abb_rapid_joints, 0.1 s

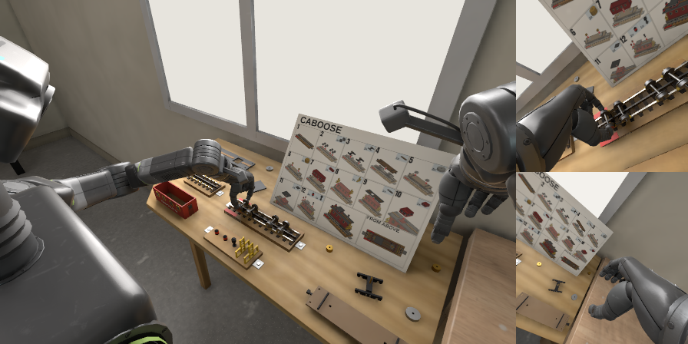R joints 111 70 -71 111 84 -93 40, 442 -331 298, 0 0 -100, 100 0 0, 62, tips 15 9 124, 21 85 126, 4 86 125, -12 86 122, -28 88 109. L joints 59 37 -55 115 38 -94 58, 494 142 49, -3 0 -100, -100 0 3, 24, tips 15 -19 124, 15 -71 125, 7 -45 62, -10 -43 56, -22 -42 51. Torso joints 263. Base. Camera 53 -312 586, 62 54 -56, 64 -77 -3
T_ROB_R: MoveAbsJ [111.1,70.1,-70.9,111.5,84.1,-92.8,40.0], vmax, fine, tool0;
T_ROB_R: g_MoveTo 61.8;
T_ROB_R: Set_thumb [15.1,8.7,124.4];
T_ROB_R: Set_index [20.9,85.2,125.5];
T_ROB_R: Set_middle [4.1,85.7,125.3];
T_ROB_R: Set_ring [-12.4,86.2,121.6];
T_ROB_R: Set_little [-27.9,88.2,108.8];
T_ROB_L: MoveAbsJ [59.1,37.1,-55.3,114.5,37.5,-93.9,57.8], vmax, fine, tool0;
T_ROB_L: g_MoveTo 24.0;
T_ROB_L: Set_thumb [14.8,-18.9,124.4];
T_ROB_L: Set_index [14.7,-70.7,125.1];
T_ROB_L: Set_middle [6.7,-45.2,62.5];
T_ROB_L: Set_ring [-9.7,-43.1,55.6];
T_ROB_L: Set_little [-22.0,-41.8,50.6];
Set_torso [263.5];
Set_base [0.0,0.0,0.0];

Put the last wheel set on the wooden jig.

T_ROB_R: g_MoveTo 61.6;
T_ROB_R: Set_thumb [15.2,8.3,124.4];
T_ROB_R: Set_index [20.9,85.0,125.5];
T_ROB_R: Set_middle [4.1,85.5,125.3];
T_ROB_R: Set_little [-28.0,88.2,108.8];
T_ROB_L: MoveAbsJ [59.0,37.1,-55.3,114.4,37.5,-93.9,57.8], vmax, fine, tool0;
T_ROB_L: g_MoveTo 27.2;
T_ROB_L: Set_thumb [14.8,-16.4,124.3];
T_ROB_L: Set_index [14.7,-73.7,125.0];
T_ROB_L: Set_middle [6.7,-45.2,62.4];
T_ROB_L: Set_ring [-9.8,-43.4,55.6];
T_ROB_L: Set_little [-21.6,-41.9,50.9];
Set_base [-0.1,0.0,0.0];
